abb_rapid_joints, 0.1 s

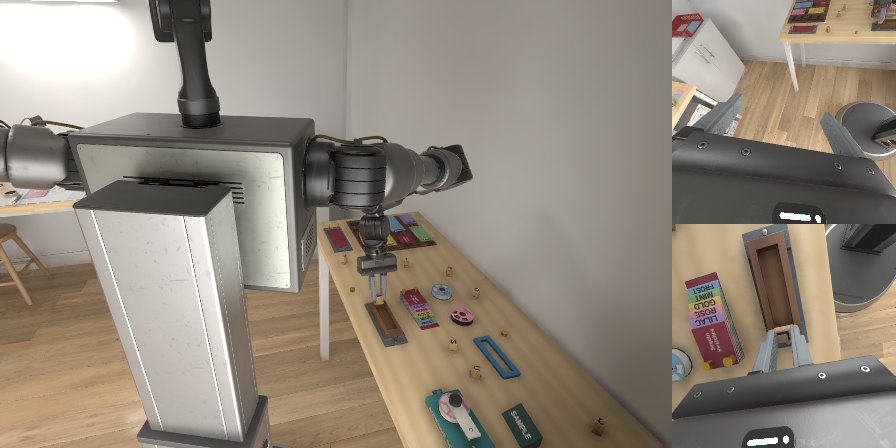R joints 78 37 -119 105 -70 -5 136, 362 -317 854, -29 -12 -95, -38 93 0, 19. L joints 66 126 -71 128 -29 35 -134, 309 497 1218, 60 -52 -61, -80 -47 -39, 110. Torso joints 849. Base. Camera -548 -306 1561, 88 12 -46, 13 -99 1
T_ROB_R: MoveAbsJ [78.2,37.1,-119.0,105.2,-70.2,-5.3,135.7], vmax, fine, tool0;
T_ROB_R: g_MoveTo 18.9;
T_ROB_L: MoveAbsJ [65.7,126.2,-71.3,127.6,-28.9,35.0,-134.1], vmax, fine, tool0;
T_ROB_L: g_MoveTo 110.0;
Set_torso [848.8];
Set_base [0.0,0.0,0.0];

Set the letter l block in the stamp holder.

T_ROB_R: MoveAbsJ [77.1,36.6,-119.1,103.3,-69.4,-5.6,134.5], vmax, fine, tool0;
T_ROB_R: g_MoveTo 0.3;
T_ROB_L: MoveAbsJ [65.6,125.9,-71.1,127.6,-29.0,34.7,-133.9], vmax, fine, tool0;
